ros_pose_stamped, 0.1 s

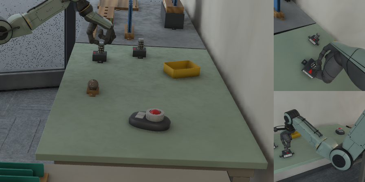R 699 31 818, 1 -1 -100, 97 -25 1, 8, tips 23 37 129, 27 74 131, 8 54 76, -13 52 67. Camera 84 -1817 1416, 37 85 -38, 93 -37 6
pose: {position: {x: 0.6992, y: 0.0312, z: 0.8183}, orientation: {x: 0.790, y: 0.613, z: 0.002, w: 0.005}}
gripper: {position: 0.0080}
thumb: {thumb_x: 0.0227, thumb_y: 0.0367, thumb_z: 0.1287}
index: {index_x: 0.0273, index_y: 0.0740, index_z: 0.1313}
middle: {middle_x: 0.0083, middle_y: 0.0537, middle_z: 0.0761}
ring: {ring_x: -0.0134, ring_y: 0.0520, ring_z: 0.0671}

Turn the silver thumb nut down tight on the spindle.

pose: {position: {x: 0.6984, y: 0.0326, z: 0.8172}, orientation: {x: 0.824, y: 0.567, z: -0.001, w: 0.001}}
gripper: {position: 0.0000}
thumb: {thumb_x: 0.0254, thumb_y: 0.0529, thumb_z: 0.1214}
index: {index_x: 0.0269, index_y: 0.0571, index_z: 0.1221}
middle: {middle_x: 0.0083, middle_y: 0.0537, middle_z: 0.0760}
ring: {ring_x: -0.0133, ring_y: 0.0520, ring_z: 0.0669}
